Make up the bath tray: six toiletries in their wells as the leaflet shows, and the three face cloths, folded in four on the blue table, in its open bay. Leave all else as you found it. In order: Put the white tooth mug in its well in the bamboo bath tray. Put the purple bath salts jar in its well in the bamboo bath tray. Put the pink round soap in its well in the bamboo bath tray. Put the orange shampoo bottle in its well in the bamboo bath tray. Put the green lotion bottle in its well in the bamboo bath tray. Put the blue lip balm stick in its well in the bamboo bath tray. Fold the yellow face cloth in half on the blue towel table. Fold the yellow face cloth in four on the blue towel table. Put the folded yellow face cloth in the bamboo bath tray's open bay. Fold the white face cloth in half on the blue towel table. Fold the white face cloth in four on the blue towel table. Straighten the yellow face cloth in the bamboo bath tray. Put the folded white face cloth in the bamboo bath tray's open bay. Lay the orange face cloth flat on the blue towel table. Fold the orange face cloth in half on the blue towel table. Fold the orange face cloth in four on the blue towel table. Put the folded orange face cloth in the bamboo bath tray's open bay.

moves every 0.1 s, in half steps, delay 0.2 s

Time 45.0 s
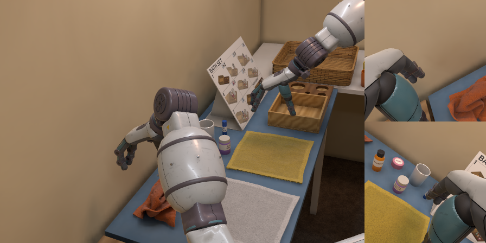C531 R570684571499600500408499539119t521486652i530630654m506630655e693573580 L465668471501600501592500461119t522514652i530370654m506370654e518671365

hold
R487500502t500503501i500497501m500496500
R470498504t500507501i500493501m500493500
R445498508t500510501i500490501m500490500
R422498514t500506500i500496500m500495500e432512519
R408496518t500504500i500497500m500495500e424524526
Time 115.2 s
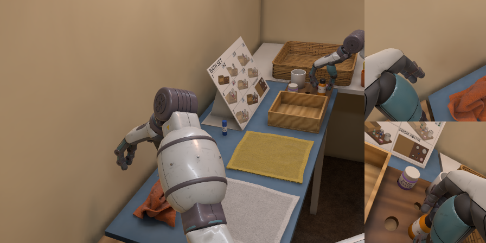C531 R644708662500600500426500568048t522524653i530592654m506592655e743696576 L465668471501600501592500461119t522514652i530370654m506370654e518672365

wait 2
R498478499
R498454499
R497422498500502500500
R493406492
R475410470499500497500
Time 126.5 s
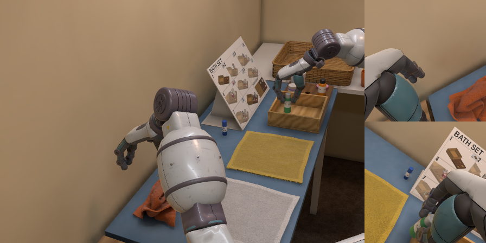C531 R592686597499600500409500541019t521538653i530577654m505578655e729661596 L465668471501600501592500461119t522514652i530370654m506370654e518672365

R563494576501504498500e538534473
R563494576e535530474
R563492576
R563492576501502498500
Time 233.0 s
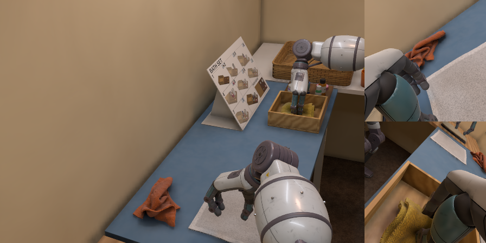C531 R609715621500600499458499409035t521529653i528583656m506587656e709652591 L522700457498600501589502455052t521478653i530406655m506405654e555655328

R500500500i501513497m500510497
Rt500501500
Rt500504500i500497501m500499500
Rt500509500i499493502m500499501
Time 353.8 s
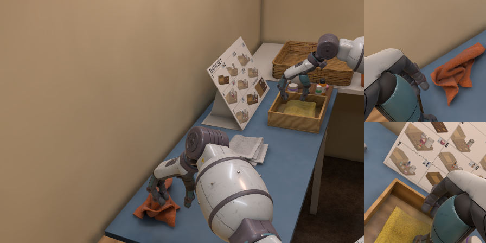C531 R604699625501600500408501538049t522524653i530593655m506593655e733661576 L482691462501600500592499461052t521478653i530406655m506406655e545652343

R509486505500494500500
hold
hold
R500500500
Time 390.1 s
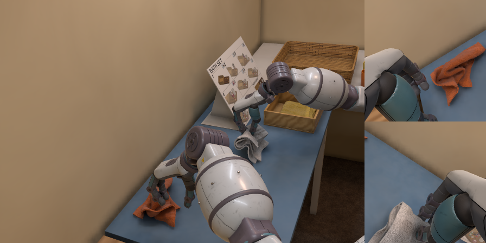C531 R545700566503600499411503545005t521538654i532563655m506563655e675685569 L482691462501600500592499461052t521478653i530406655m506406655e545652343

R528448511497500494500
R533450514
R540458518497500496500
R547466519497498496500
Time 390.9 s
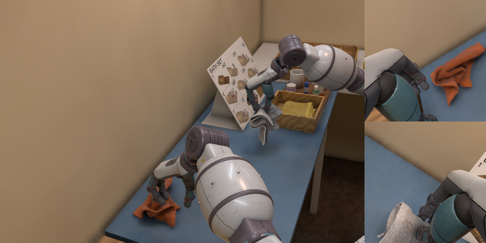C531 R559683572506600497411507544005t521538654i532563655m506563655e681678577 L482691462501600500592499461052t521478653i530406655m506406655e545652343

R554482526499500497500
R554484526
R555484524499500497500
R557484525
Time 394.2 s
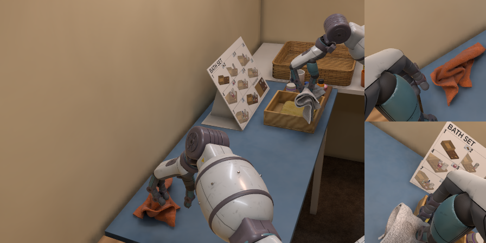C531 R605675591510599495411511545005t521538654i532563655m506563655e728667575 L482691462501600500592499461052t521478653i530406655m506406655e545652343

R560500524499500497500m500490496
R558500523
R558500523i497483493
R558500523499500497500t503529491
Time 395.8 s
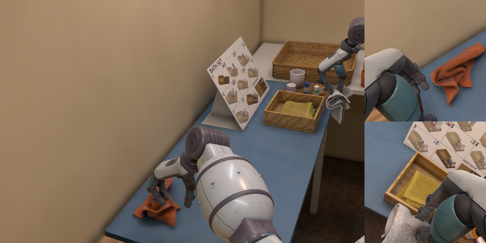C531 R635688607520597490413523544004t521537654i535560654m505561655e744671561 L482691462501600500592499461052t521478653i530406655m506406655e545652343

R484506507
hold
hold
R500500500
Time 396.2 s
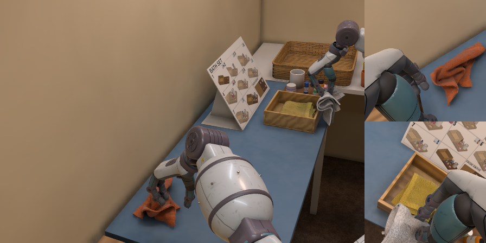C531 R629691611522597488413525544003t521537654i535560654m505561655e739669566 L482691462501600500592499461052t521478653i530406655m506406655e545652343

hold
hold
hold
hold
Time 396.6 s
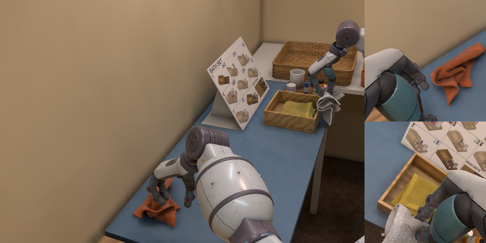C531 R629692611521597489413524544003t521537654i535560654m505561655e739669566 L482691462501600500592499461052t521478653i530406655m506406655e545652343

hold
hold
hold
R495502502
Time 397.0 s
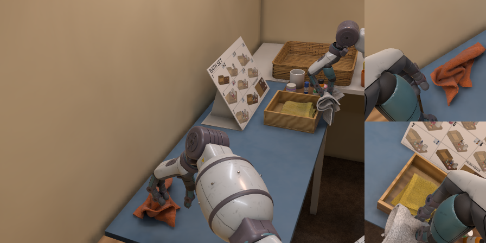C531 R629691611521597489413524544003t521537654i535560654m505561655e739669566 L482691462501600500592499461052t521478653i530406655m506406655e545652343

R488506505
R482508508
R477510512
R476512514
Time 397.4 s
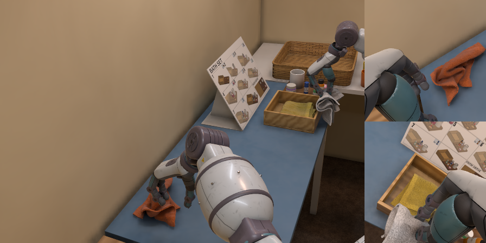C531 R627692611521597489413524544003t521537654i535560654m505561655e738669567 L482691462501600500592499461052t521478653i530406655m506406655e545652343

R476512514
R475512511
R475512511
R475514511
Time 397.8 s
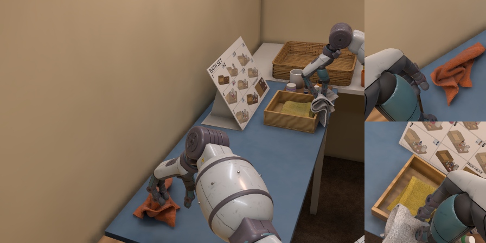C531 R622695614522597489413525544003t521537654i535560654m505561655e734668570 L482691462501600500592499461052t521478653i530406655m506406655e545652343

R474512513
R474512513502500501500
R474512513
R475512511
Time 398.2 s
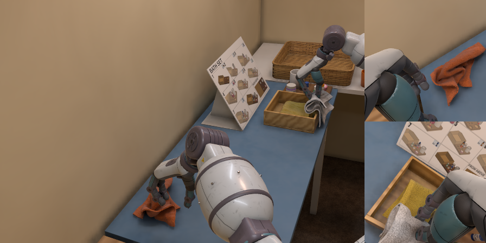C531 R617697616522597489413525544003t521537654i535560654m505561655e730667573 L482691462501600500592499461052t521478653i530406655m506406655e545652343

R475512511501500503500
R475512511503500504500
R475512511503500504500
R475512511503500504500
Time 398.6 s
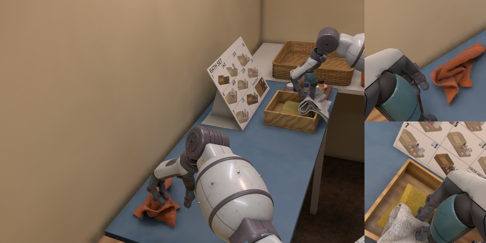C531 R612700619521597489413524544003t521537654i535560654m505561655e727668575 L482691462501600500592499461052t521478653i530406655m506406655e545652343

R474510513502500505500
R474510513502500505500
R477508512503500506500
R475506511503500506500
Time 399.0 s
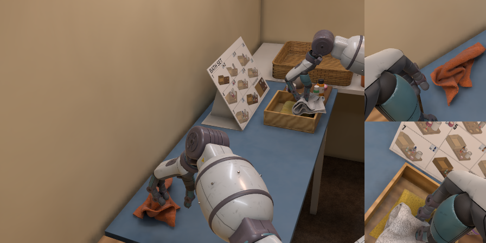C531 R608702621519598491413521544003t521537654i535560654m505561655e724668575 L482691462501600500592499461052t521478653i530406655m506406655e545652343

R475506511503500506500
R478504511503500506500
R484504507
R494502503503500504500
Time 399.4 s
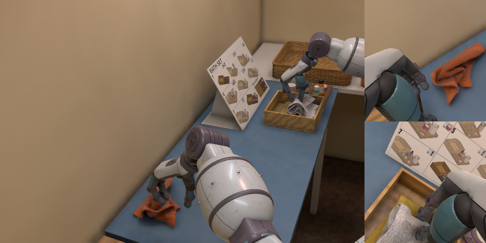C531 R602703624515599492412517545003t521537654i535560654m505561655e721670576 L482691462501600500592499461052t521478653i530406655m506406655e545652343

hold
R500500500
hold
hold
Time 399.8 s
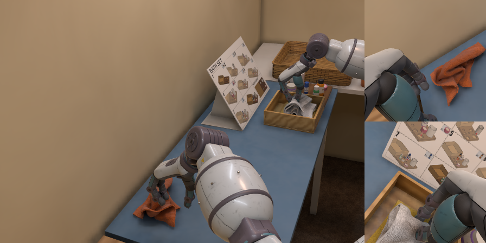C531 R600704625513599494412514545003t521537654i535560654m505561655e720671575 L482691462501600500592499461052t521478653i530406655m506406655e545652343

hold
R500502500
R500506500501500503500
R502512501
R502516501503500504500
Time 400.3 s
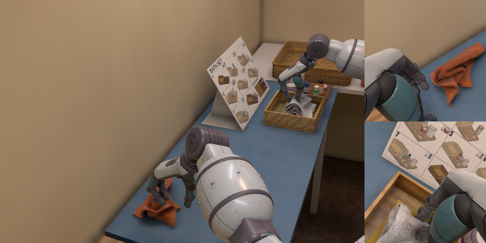C531 R600704625512599494412513545003t521537654i535561654m505561655e720671575 L482691462501600500592499461052t521478653i530406655m506406655e545652343

R502516501503500504500
R500516500502500505500
R500512500503500504500
R501510498503500504500
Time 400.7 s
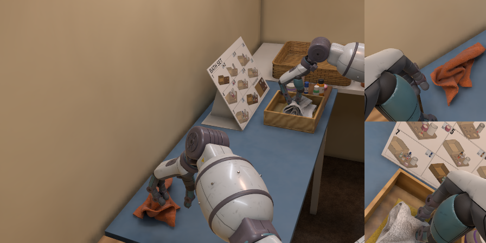C531 R600707625509599495411510545003t521537654i535561654m505561655e721673573 L482691462501600500592499461052t521478653i530406655m506406655e545652343

R501506498
hold
hold
hold
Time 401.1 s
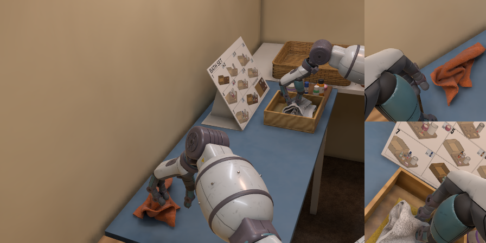C531 R600709625508600496411509545003t521537654i535561654m505561655e722674571 L482691462501600500592499461052t521478653i530406655m506406655e545652343

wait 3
Rt502527491i494487494m501494496
Rt501513496i495500499m500507499
Rt501495499i497519501m500519501
Rt501486499i498526500m501522500
Rt501483500i498523499m501518499
Rt500487500i498516499m501514500
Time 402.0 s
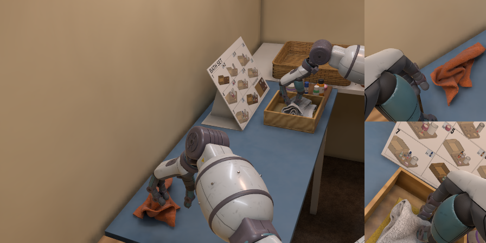C531 R600709625508600496411509545009t520539653i531568656m505570654e722674571 L482691462501600500592499461052t521478653i530406655m506406655e545652343

Rt500496500i499506499m500508500
Rt500501500i500501500
Rm500501500
hold
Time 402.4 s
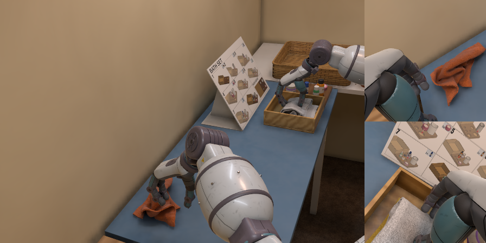C531 R600709625508600496411508545049t521523653i529592654m506591654e722674571 L482691462501600500592499461052t521478653i530406655m506406655e545652343

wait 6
R500498500
R500492500
R500486500
R500484500
R500486500
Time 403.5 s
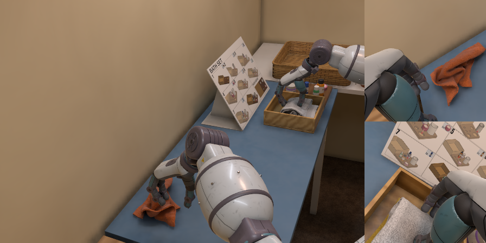C531 R600708625508600496411508545047t521524653i530591655m506592654e722674572 L482691462501600500592499461052t521478653i530406655m506406655e545652343

R499486502
R499486502
R500484500
R500488500
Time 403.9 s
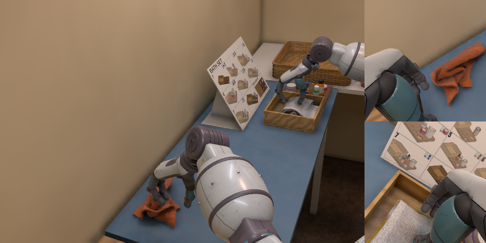C531 R600705625508600496411508545047t521525653i530591655m506592654e722673573 L482691462501600500592499461052t521478653i530406655m506406655e545652343

R500492500
hold
hold
hold
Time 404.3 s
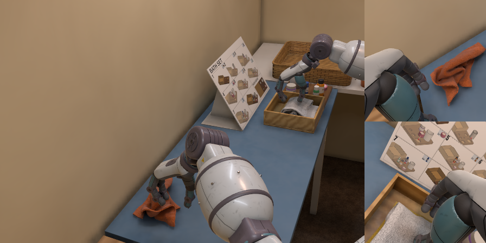C531 R600703625508600496411508545047t521525653i530591655m506592654e722672573 L482691462501600500592499461052t521478653i530406655m506406655e545652343

R501490498
R503476495502498501500
R505458491503498504500
R507450488502500505500
R508446482503500506500
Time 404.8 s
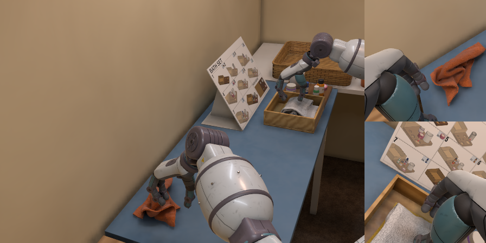C531 R600701625507600497411508545047t521525653i530591655m506592654e722672574 L482691462501600500592499461052t521478653i530406655m506406655e545652343

R509450475503498506500
R507460474503496506500
R504472480502496505500
R501486489
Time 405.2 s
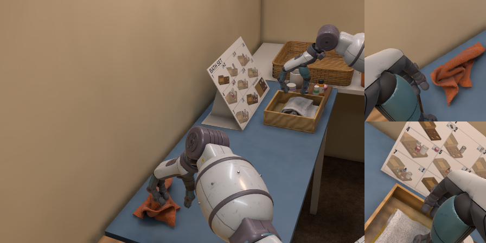C531 R602689621502600499410503544047t521525653i530591655m506592654e726671573 L482691462501600500592499461052t521478653i530406655m506406655e545652343

R501496498
hold
hold
hold
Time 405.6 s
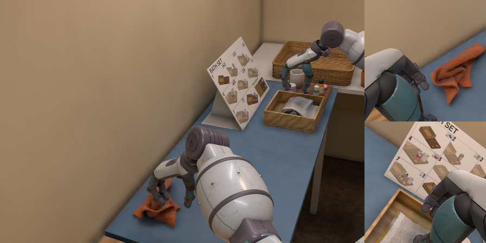C531 R602687619501600500410500543047t521525653i530591655m506592654e727671572 L482691462501600500592499461052t521478653i530406655m506406655e545652343

R498506503503502506500t500503500i500497500m500497500
R493512508505502512500i500498500m500499500
R490522513508502518500t500509499i500494499m500497499
R489526517511502525500t500501500i500499500m500498500e506556444
